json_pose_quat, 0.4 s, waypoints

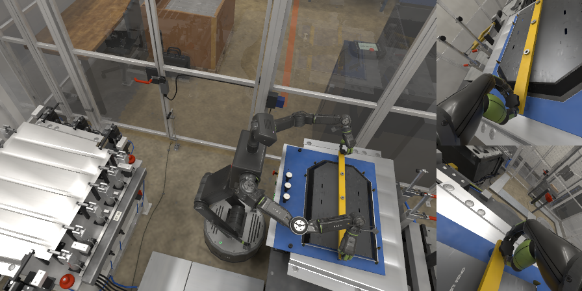R 620 -354 275, -2 -1 -100, -5 -100 1, 26, tips 9 24 124, 24 64 125, 6 64 125, -10 41 57, -22 41 51. L 619 361 277, 0 0 -100, -64 77 0, 28, tips 18 -26 124, 22 -71 126, 5 -68 125, -10 -43 55, -22 -42 51. Base. Camera 58 -1062 1865, -13 61 -78, 97 25 3
{"right": {"position": [0.620, -0.354, 0.275], "rotation": [0.004, 1.000, -0.026, -0.010], "gripper": 0.026, "thumb": [0.009, 0.024, 0.124], "index": [0.024, 0.064, 0.125], "middle": [0.006, 0.064, 0.125], "ring": [-0.010, 0.041, 0.057], "little": [-0.022, 0.041, 0.051]}, "left": {"position": [0.619, 0.361, 0.277], "rotation": [0.000, 0.341, -0.940, 0.000], "gripper": 0.028, "thumb": [0.018, -0.026, 0.124], "index": [0.022, -0.071, 0.126], "middle": [0.005, -0.068, 0.125], "ring": [-0.010, -0.043, 0.055], "little": [-0.022, -0.042, 0.051]}, "base": [0.000, 0.000, 0.000]}

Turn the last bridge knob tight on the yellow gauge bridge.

{"right": {"position": [0.622, -0.354, 0.278], "rotation": [0.006, 0.997, -0.072, -0.007], "gripper": 0.011, "thumb": [0.020, 0.047, 0.117], "index": [0.022, 0.053, 0.122], "middle": [0.006, 0.055, 0.121], "ring": [-0.010, 0.043, 0.056], "little": [-0.022, 0.042, 0.051]}, "left": {"position": [0.616, 0.360, 0.276], "rotation": [0.004, 0.330, -0.944, -0.005], "gripper": 0.013, "thumb": [0.011, -0.046, 0.117], "index": [0.022, -0.056, 0.122], "middle": [0.005, -0.059, 0.122], "ring": [-0.011, -0.042, 0.056], "little": [-0.021, -0.041, 0.051]}}
